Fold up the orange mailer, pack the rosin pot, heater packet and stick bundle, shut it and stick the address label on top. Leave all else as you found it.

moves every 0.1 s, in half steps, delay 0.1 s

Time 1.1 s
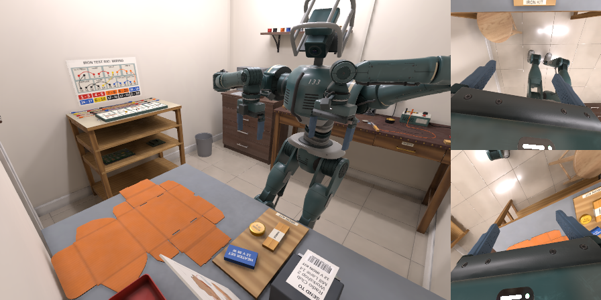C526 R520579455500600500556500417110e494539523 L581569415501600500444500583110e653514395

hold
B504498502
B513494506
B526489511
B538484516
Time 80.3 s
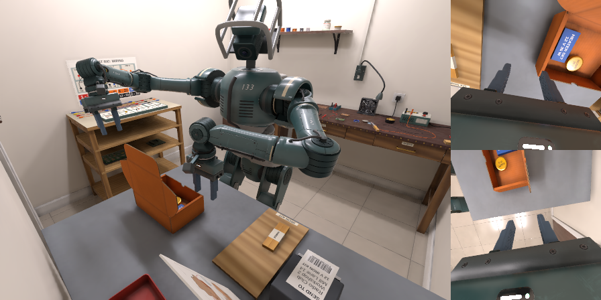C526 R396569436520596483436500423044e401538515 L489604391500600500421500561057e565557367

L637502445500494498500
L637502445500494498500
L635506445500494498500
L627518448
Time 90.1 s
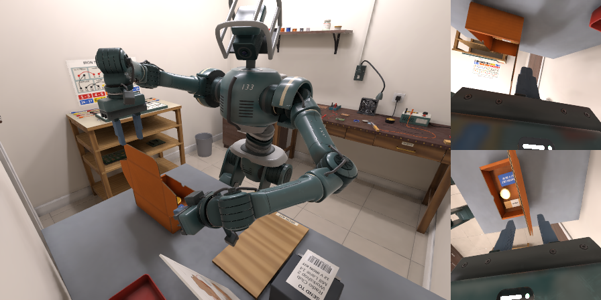C526 R428563400501600502435502424044e423526472 L466594363434550556436500423000e567571371

R502562504
R502568504496502502500
R502568502
R500560502
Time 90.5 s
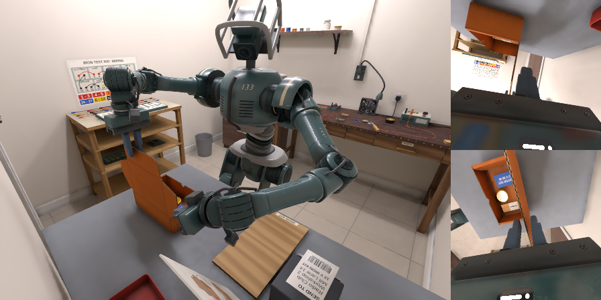C526 R428576401500600500434500425012e418532474 L466594363434550556436500424000e567571371

R500554500
R500546500500500500488 L496500504
R500528500 L484504520
R500512500 L471506539
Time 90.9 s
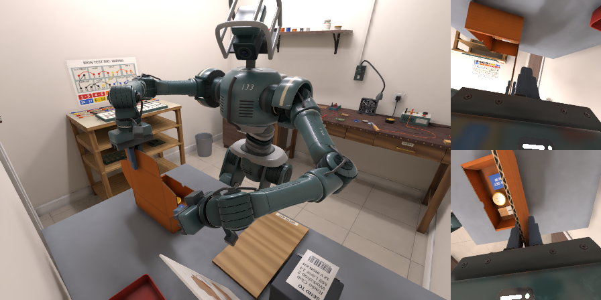C526 R428586401500600500434500424003e417537475 L465594364434550556436500423000e567572371

R500506500 L470508549500502500500
R502510500 L477506546500502500510
L490504535500500500508
R500512500 L501502524502500500518
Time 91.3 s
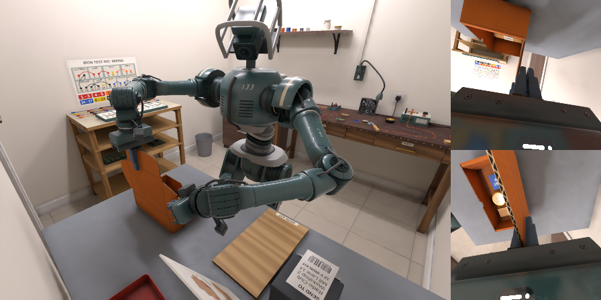C526 R428586401500600499435499424003e417537475 L460595373434551556435500424006e566573372

L503502523
L499502526500500500523
L492502535
L481502542500502500515
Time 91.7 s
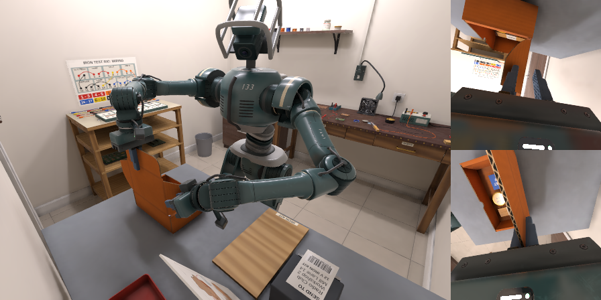C526 R428586401500600500435500424002e417537475 L460595379434550555436500423034e568574372

L466500546
L456500547502502500493
L456500535
L459500521500500500477
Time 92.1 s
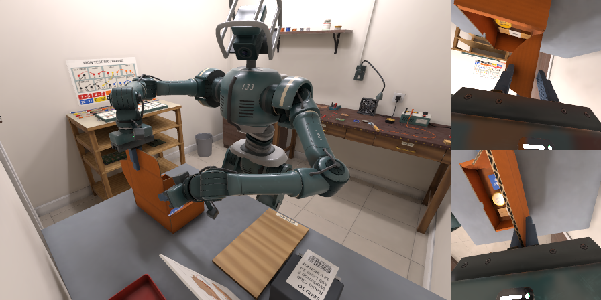C526 R428586401500600500435500424002e417537475 L452595388434550557435500424036e562575373

L467500510
L475502507500500500490
L479502508500500500488
L481502508500500500482
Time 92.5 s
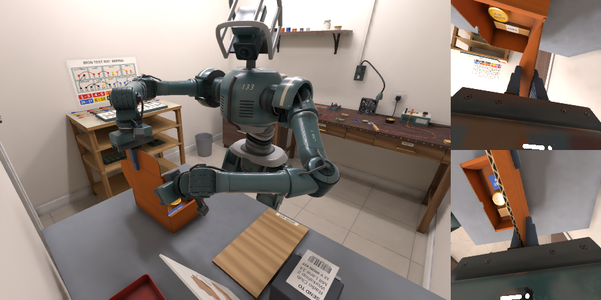C526 R428586401500600500435500424003e417537475 L447595389434550556435500424010e557576373

L487502509
hold
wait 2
L491508507
R502510496500502500528 L491514507
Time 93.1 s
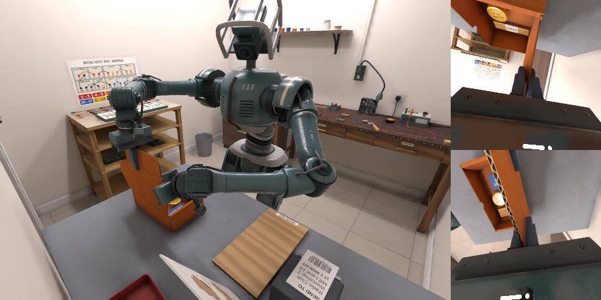C526 R428586402500600500436500424003e417537475 L447595389435550557434500425007e556576373

R502506496 L491516507
R500498498
R496488502
R489488509498502498500
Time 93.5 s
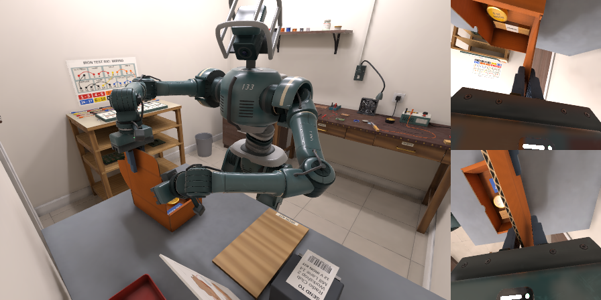C526 R428586401500600500435500424030e417537475 L445595390434549557435500424007e555576373

R469486525495502493500
R449484540491500489470
R434484553486500482500
R429486554480500478500
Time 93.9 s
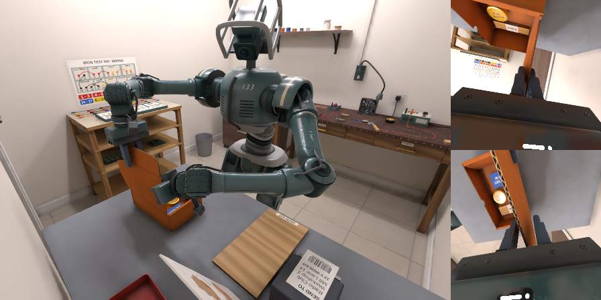C526 R421583408505600495435500424020e409538486 L445595390434549557435500424007e555576373

R428494550473500469500
R430502544466500460500
R422506545463502455500
R412510548465504456500
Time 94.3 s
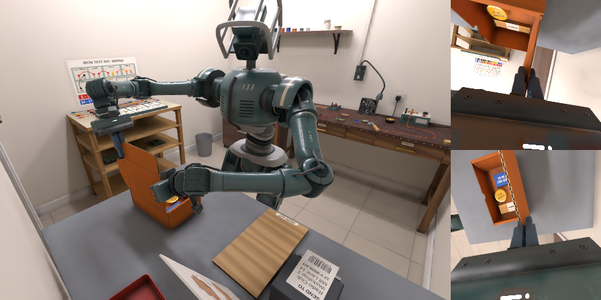C526 R411581416531592474436499423003e402547505 L443593393433546558434499425007e553577374

R404516549466506460500
R404526547470508464500
R434540531476504467500
R486542500477498471500
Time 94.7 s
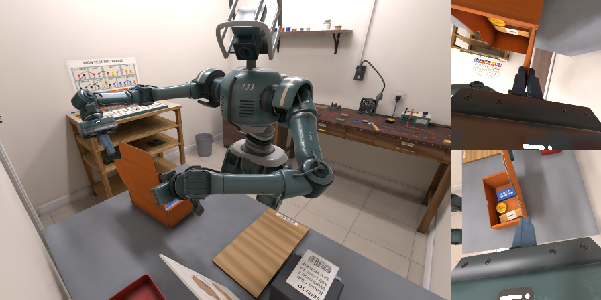C526 R395585424554569452434499425000e401557515 L445597390434549557435501424005e555577373

R499530494488498484500
hold
R502500498500500500500
hold
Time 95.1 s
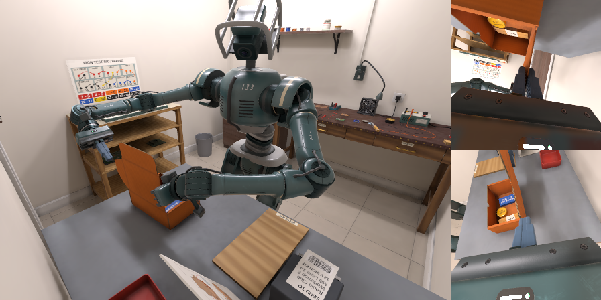C526 R394590424561560448435500424000e402561515 L445597390434550557435500424005e556577373

R500502500
hold
L500500500500500500500
R497514490496496496500
R492530479491492489500
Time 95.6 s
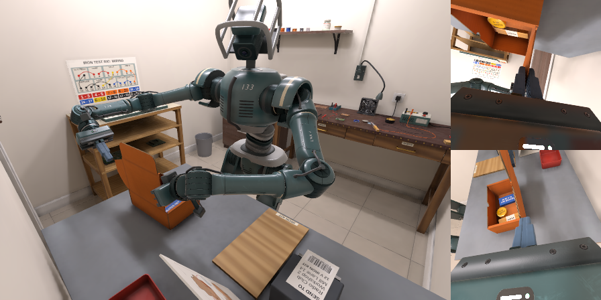C526 R394591423562559448435500424000e402562513 L445597390434550557435500424005e556577373

R505542472489492487500
R523542472491494489500
R534526486495496493500
R532510502498498498514
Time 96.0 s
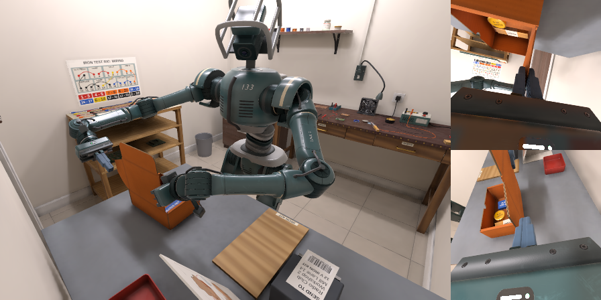C526 R398598418569550448439500420000e405567506 L445597390434550557435500424005e556577373

R525502511
R521500512500500500522
R521500508
R528500503500500500519
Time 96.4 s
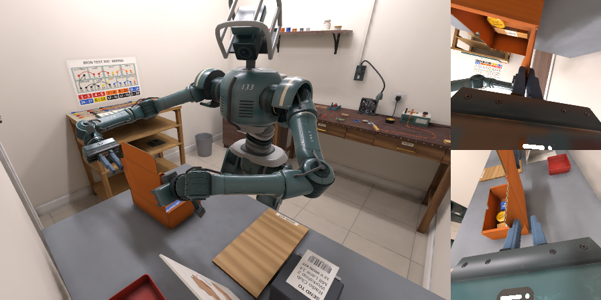C526 R402599420569550448439500421024e404568512 L446597390435550558434501425005e555577373

R539500492
R550500484500500500512
R554500472
R552500466500500498488
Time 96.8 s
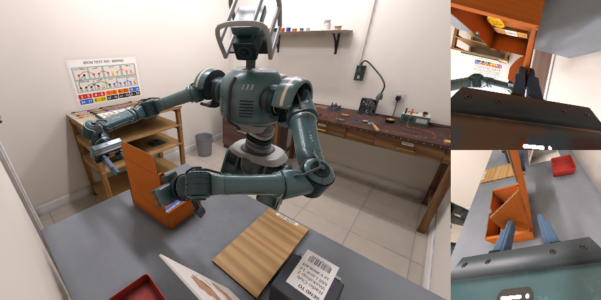C526 R411599417568551448439500421045e405570514 L446597390435550557434500425005e556577373

R540500464
R526500469500500500478
R515500474
R510500479500500500484
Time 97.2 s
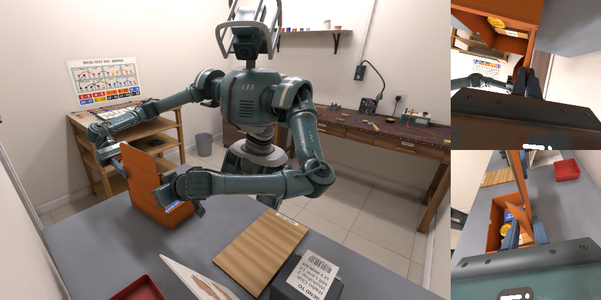C526 R417599411569550448440500420022e405571510 L445597389434550556435500424005e556577373

R510500483
R510500485500500500487
R507500489
L497498506500500500510
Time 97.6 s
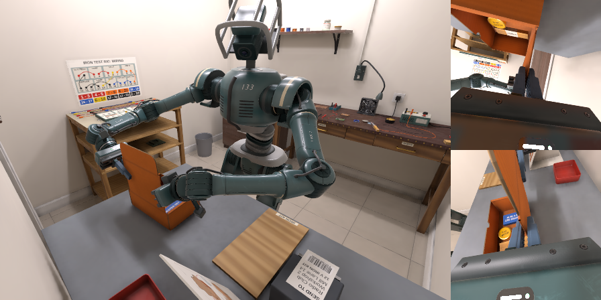C526 R418599409569550449440500420007e406571507 L446597389434550556435500424005e556577373

R505506494 L499496510500494500507
R502512496 L503492510500488500507
R500514500 L507490509
L507494507500496500514
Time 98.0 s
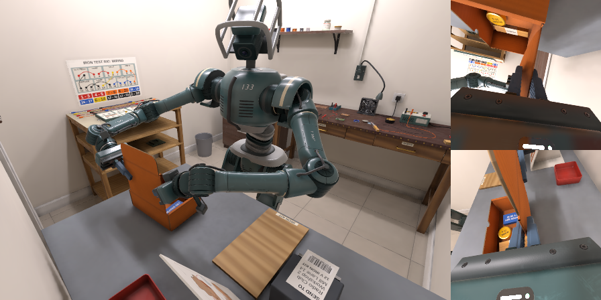C526 R419599408570549449441500419007e406571506 L446596391431550553439500421018e559576373

R496514498502506500500 L512498503
R496514500 L518502498500500500516
L532500484
L548500465500500500503
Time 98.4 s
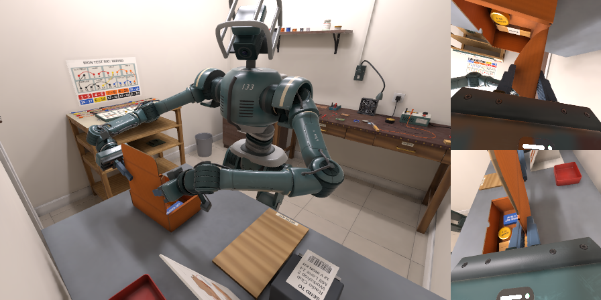C526 R420599408570549448440500420007e406571506 L450596390431550552439500420043e563576373

L556494452496498498500
L552486450493496495500
L531450455479490488500
L510414467464484478500
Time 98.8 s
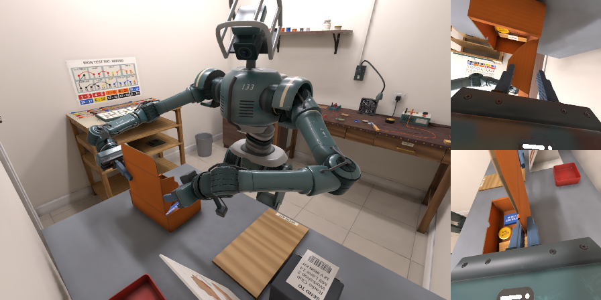C526 R420599407570549447440500420007e406571507 L460592381431556546442497418043e571571371

L493390477453480472500
L486392478451478472500
L470404482449480472500
L453422489447484472500
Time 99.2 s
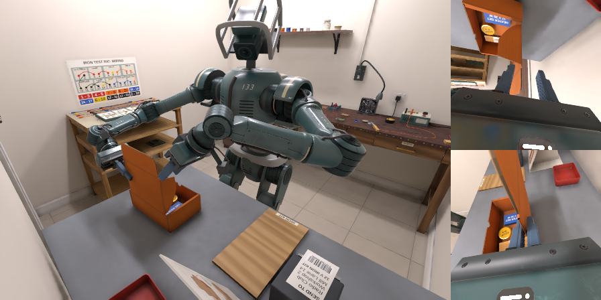C526 R420599407569549447440500420007e406571507 L458570376441580512453477415042e562552367

L434436496445486473500
L425444503443488473500
L415456518448490476500
L409470536460494481500
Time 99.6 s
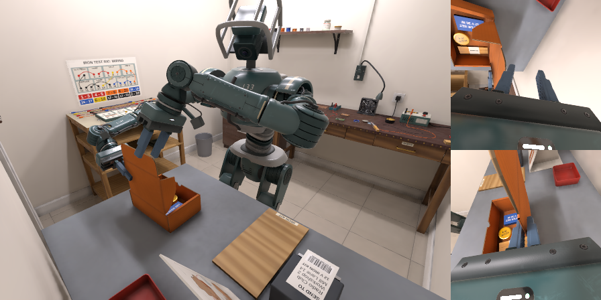C526 R419599407569549447440500420007e406571507 L443558377457586473454454424042e535535372

L403486553471496489500
L402498567479498492500
L405518570483500494500
L414536567487502494500
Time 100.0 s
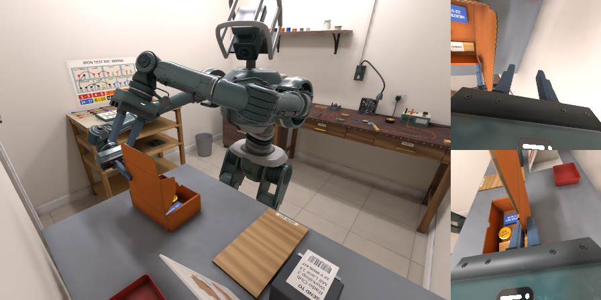C526 R419599407569549447440500420007e406571507 L424556389464583457452444432042e512529387

L446552552492502497500
L479560544
L513548544
L532526552
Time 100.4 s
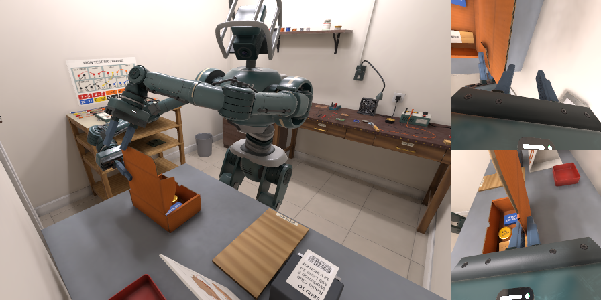C526 R419599407569549447440499420007e406571507 L418565399465581453451442435042e505532393

L540528557
L536542554
L524558539
L511568523
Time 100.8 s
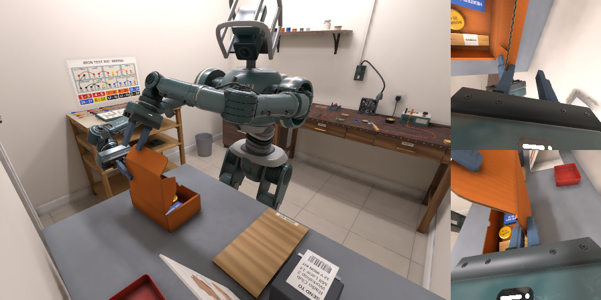C526 R420599408570549447440499420007e406572507 L426572408465581453451441436042e506534391

L503554510
L497530506
hold
hold
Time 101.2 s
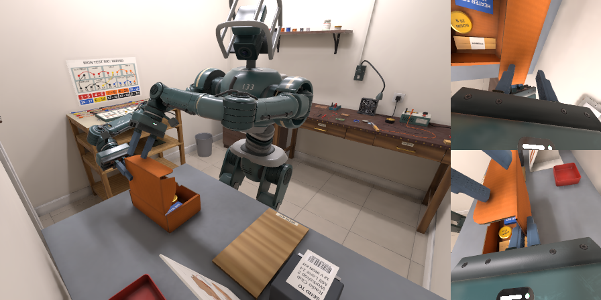C526 R420599408570549448440499420007e406571507 L426578409465581453451441436042e506537390

R496504502504506500500
R496498504504508500513
R493496507
R491496509502504500520
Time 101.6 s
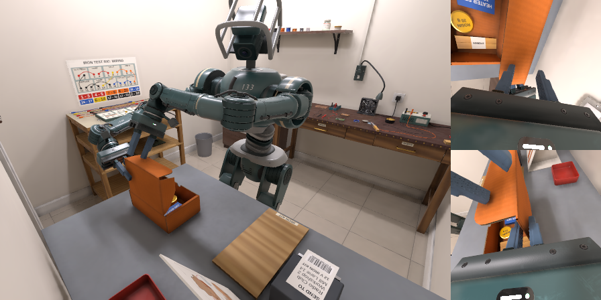C526 R419599408568550446438500422020e406571509 L426578410465581453451442435042e506537390

R488498517500502500500
R481500524500500500516
R462500536
R445502540500500500460
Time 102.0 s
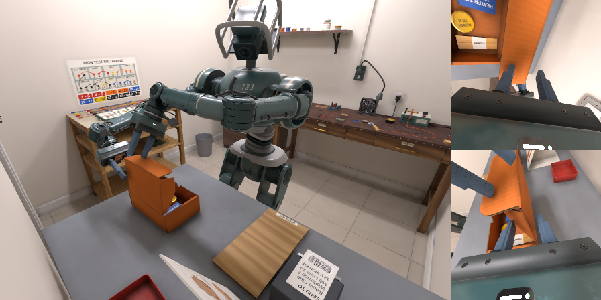C526 R415598413567550446437500422045e405571513 L426578410465581453451442435042e506537390

R438512535498498500460
R439524519498494498460
R454542495498492498467 L505506494502504498500
R471556472498490498500 L509506489502506498500
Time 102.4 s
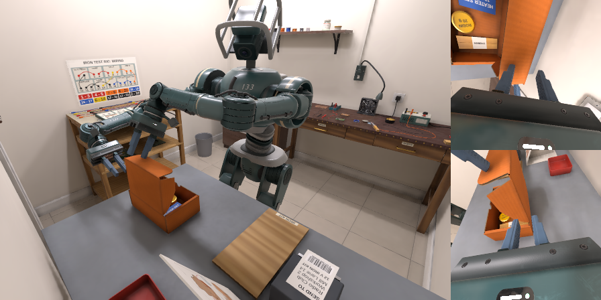C526 R403603418570548447440500420015e406571509 L426578410465582454450442436042e506537390

R490568461498490498500 L515508490502506500500
R513576455 L519512506
R534578454500496500500 L522514519
R547564457 L523516529500500498500
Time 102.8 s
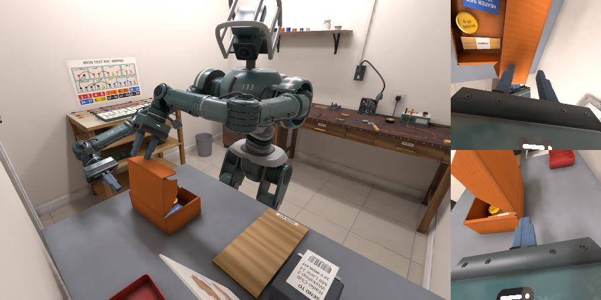C526 R404618409573547450444500417000e413574490 L430579410463581455449442436042e509538387

R553548460 L525518529
R552538468 L525520531
R547526477500502500500 L523520529
R541518491 L521522529
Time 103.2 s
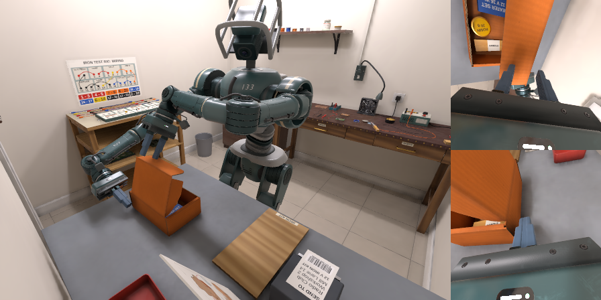C526 R415626402573547451444500417000e417579487 L435583416464582455449442437042e508539388

R530508499 L521524527502500498494
R516504502 L519528526
L516534520500500500500
L512538518500500500506
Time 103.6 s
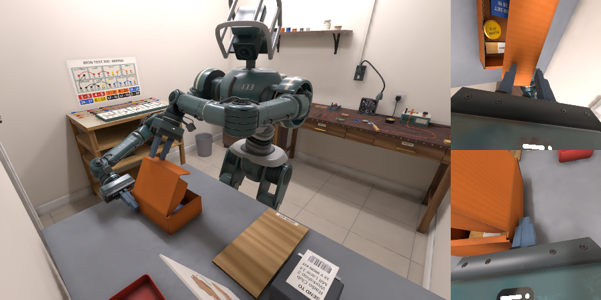C526 R419627402573547450444500417000e417581491 L439588421464582455449443436036e508542388

L511540513
L509542511
L505542507500500500497
L504544504
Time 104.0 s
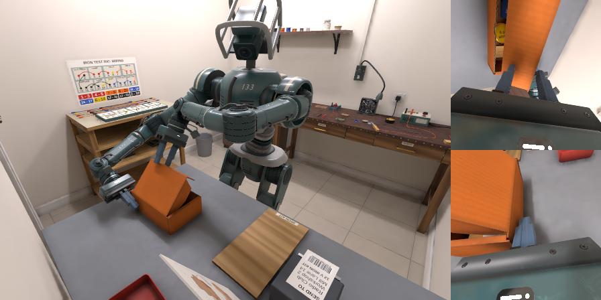C526 R419627402573547450444500417000e417581491 L441596424464582455449443436041e507546389

L502538502
hold
L496510496
hold
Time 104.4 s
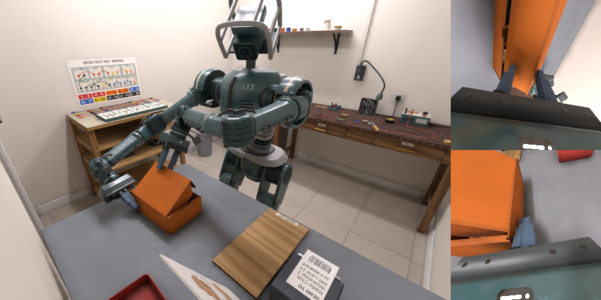C526 R419627402573547450444500417000e417581491 L442601425464582455449443436039e506549389

hold
hold
hold
L497514492500502500497
L495526489500502500495
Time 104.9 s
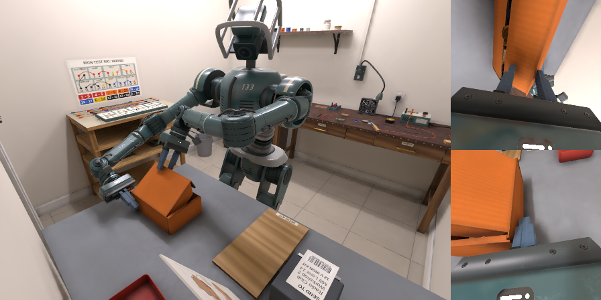C526 R419627402573547450444500417000e417581491 L442602425464582456448443436037e507549389

L501532494
L504530500498500502508
L507528507
L509526511500500500519
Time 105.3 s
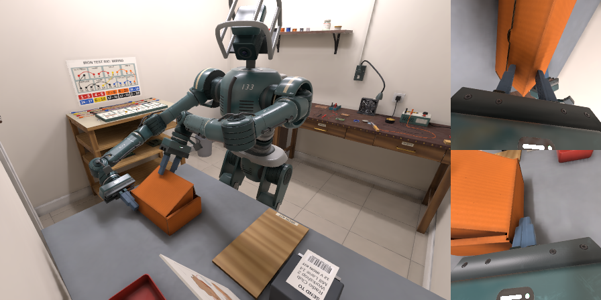C526 R419627402573547450444500417000e417581491 L442608425463581455448442437043e507552389

L511528513
L511530511502500500510
L509536509
L505538507
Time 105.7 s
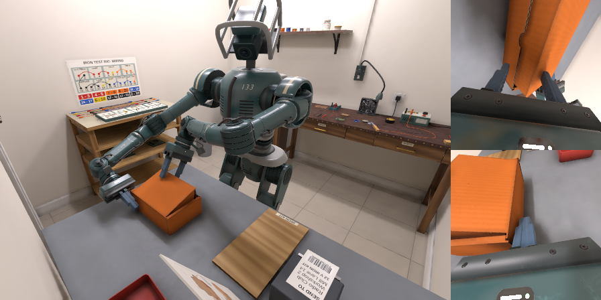C526 R419627402573547450444500417000e417581491 L444614427463582456448442437062e506556390

L504538504
L502536502
L500524500
hold
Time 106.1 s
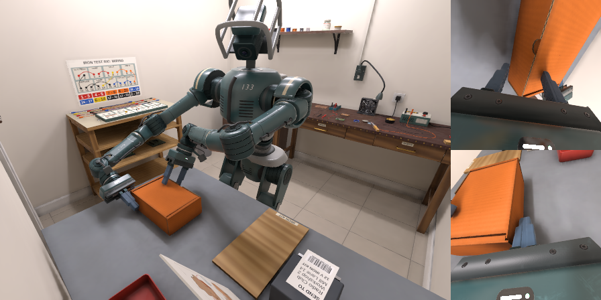C526 R419627402573547450444500417000e417581491 L445620428463581455449442437063e506559391

L502504500500500498500
hold
hold
R481486512 L504474498
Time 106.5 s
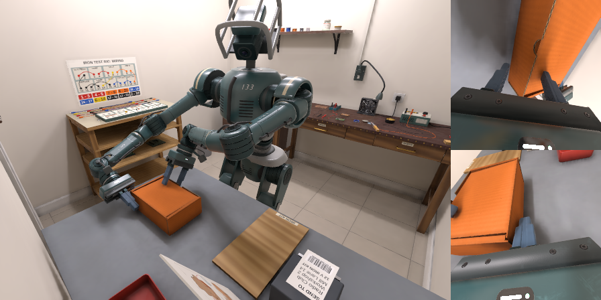C526 R419627402573547450444500417000e417581491 L445620428463581455448442437063e506559391

R461470526 L510444497
R446456536 L513418491
R445452540 L522416480500500500482
R451444545504502504500 L546432449498502504500
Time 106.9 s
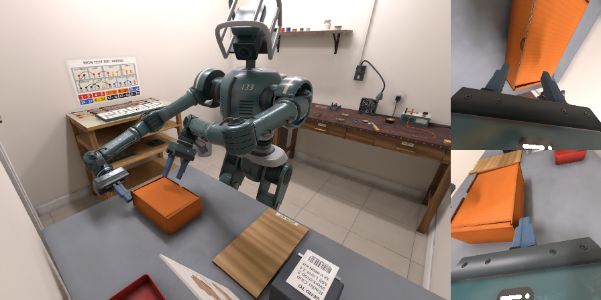C526 R409619409573547450444500417000e412577495 L448606426463582456448442437058e509551387

R464440548507504509500e462466566 L568458419495504507500
R486432551511508513500e459460590 L579476404495504507500
R508428551512510516500 L579484406495504507500
R517432548512510516500 L582486403495504507500
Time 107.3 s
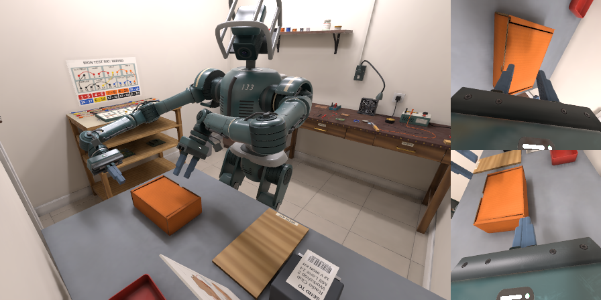C526 R406605419566556450439500421000e405570512 L463599408457578454449438440044e530546373

R515440544512510516500 L589486393495504509500
R513456530509508511500 L598488386493504509500
R507480513 L602490387493504509500e706490498
R502496504 L604492387493504511500
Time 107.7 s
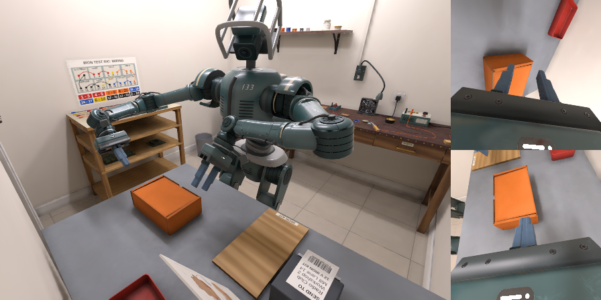C526 R408596426558565450435500424000e402563523 L483597386451573453452432445044e570544367

L605496391493506511500
L615500396493506509500
L621502407493504509500
L631504427493502507500
